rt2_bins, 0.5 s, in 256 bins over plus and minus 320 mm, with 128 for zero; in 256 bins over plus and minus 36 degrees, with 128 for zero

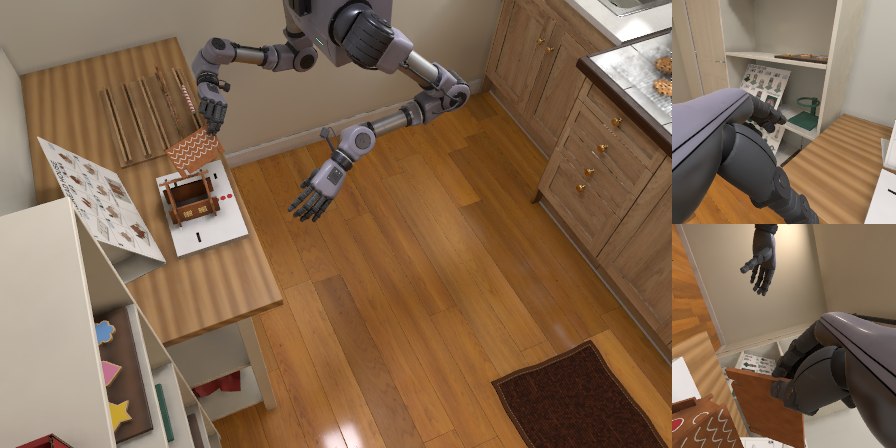R 399 -52 250, 60 52 -61, -22 84 50, 0, tips 16 40 123, 21 56 125, 5 54 125, -12 43 56, -28 40 50. L 297 302 244, 63 -29 -72, -63 -74 -26, 96, tips 15 12 123, 26 -105 124, 5 -106 125, -16 -106 122, -40 -102 103. Base. Camera 689 1162 1425, -30 -50 -81, -86 52 -1

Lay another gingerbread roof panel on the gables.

0 128 128 128 128 128 128 255 128 128 128 128 128 128 128 128 128 128 128 128 128 128 128 128 128 128 128 128 128 0 128 128 128 128 128 128 128 128 128 128 128 128 128 128 128 145 181 87
